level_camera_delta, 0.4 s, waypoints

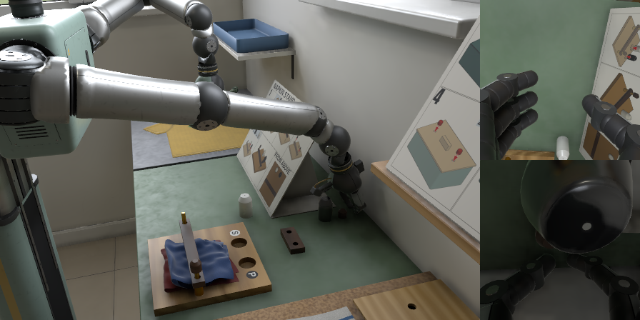R 272 643 1018, 29 94 20, -40 -7 91, 11, tips 0 -14 144, 23 103 129, 0 15 146, -23 102 129. L -113 470 1285, 0 100 0, 97 0 24, 46, tips 0 33 145, 23 -31 146, 0 -31 146, -23 -31 147. Base. Camera 662, -2 43 90, 100 6 0

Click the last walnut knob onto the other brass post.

R501501500500500500510t500490503i500500500m500500500r500500500 L501500500500500500499t500500500i500501500m500500500r500500500 B500500500
